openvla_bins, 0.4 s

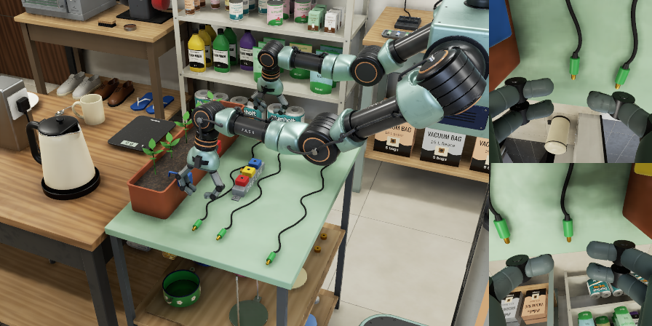R 85 -178 1914, 0 70 71, -91 -29 29, 29, tips 0 -24 129, 12 22 131, -12 22 131. L -125 89 1517, -15 89 43, 92 29 -28, 30, tips 0 24 129, 12 -23 130, -12 -23 130. Base. Camera 1827, -2 -83 -55

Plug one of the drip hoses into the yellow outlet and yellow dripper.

129 154 145 128 128 128 59 128 128 128 128 128 128 128 128 128 128 154 145 128 128 128 60 128 128 128 128 128 128 128 128 128 128 128 128
